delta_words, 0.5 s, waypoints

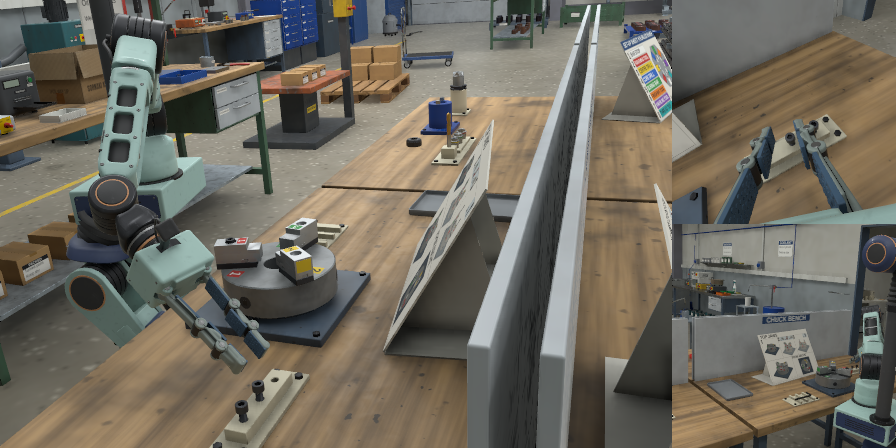R -155 447 745, 65 59 -48, -60 0 -80, 31. Base. Camera 540, -3 35 94, 100 7 0

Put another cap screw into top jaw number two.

R right 9 down 29 near 11 tipaway 0 B500500500
